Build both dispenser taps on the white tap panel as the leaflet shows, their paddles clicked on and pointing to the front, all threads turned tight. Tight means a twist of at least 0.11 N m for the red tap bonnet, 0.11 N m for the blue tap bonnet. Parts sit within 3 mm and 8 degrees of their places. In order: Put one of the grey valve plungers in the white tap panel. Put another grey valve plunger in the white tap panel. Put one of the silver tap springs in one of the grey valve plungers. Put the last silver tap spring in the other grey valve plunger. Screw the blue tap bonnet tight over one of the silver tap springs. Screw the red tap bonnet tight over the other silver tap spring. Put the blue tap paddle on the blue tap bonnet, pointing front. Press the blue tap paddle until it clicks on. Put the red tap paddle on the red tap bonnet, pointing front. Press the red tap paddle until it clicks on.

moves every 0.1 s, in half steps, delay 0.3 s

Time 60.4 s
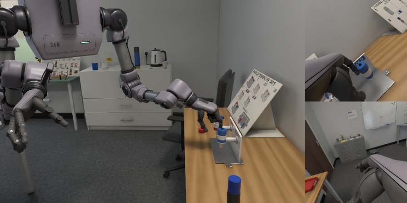C517 R428558382564567462447502415096t515488623i526605624m505606625r484606622l460602603e356571463 L559601469525597492408526529026t515482624i523425626m505457574r489460566l473462560e470570540

Li501493500
hold
L507496488i500495500
L516496484500498500500
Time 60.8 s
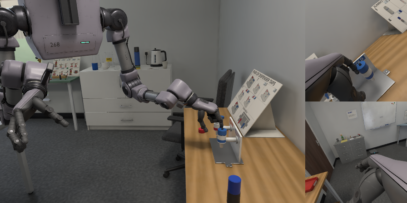C517 R428558382564567462447502415096t515488623i526605624m505606625r484606622l460602603e356571463 L559601469524597492408526529028t515482624i523422626m505457574r489460566l473462560e470570540

L522496476500490500500i500496500
L519498465501480498500
L511498458501472498500i500500499
L499500456500464500500i500502499
